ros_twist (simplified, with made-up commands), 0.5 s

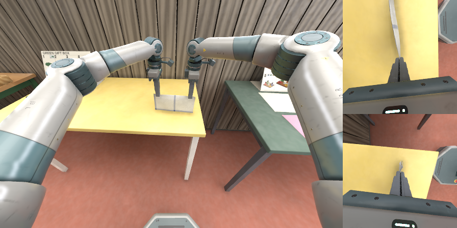R 724 -115 132, 4 -1 -100, -99 12 -4, 2. L 748 81 132, 4 0 -100, -99 12 -4, 2. Base. Head 0 41. Camera 141 0 507, 75 0 -66, 0 -100 0

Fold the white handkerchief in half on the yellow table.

right_twist: {linear: {x: -0.021, y: 0.003, z: -0.032}, angular: {x: -0.02, y: -0.17, z: 0.00}}
right_gripper: {position: 0.000}
left_twist: {linear: {x: -0.022, y: 0.004, z: -0.032}, angular: {x: -0.03, y: -0.16, z: 0.00}}
left_gripper: {position: 0.003}
cmd_vel: {linear: {x: 0.000, y: 0.000}, angular: {z: 0.000}}
head: {pan: 0.00, tilt: 0.00}
